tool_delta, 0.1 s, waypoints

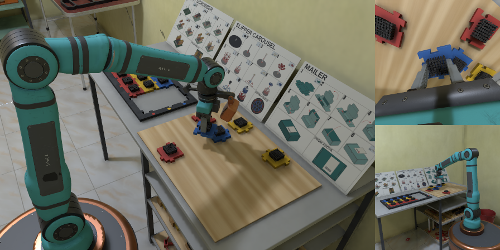R 82 804 981, 0 100 -1, 32 1 95, 41. Camera 893, 1 63 77, 100 -2 0

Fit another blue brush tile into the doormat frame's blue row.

R596608499499500457490
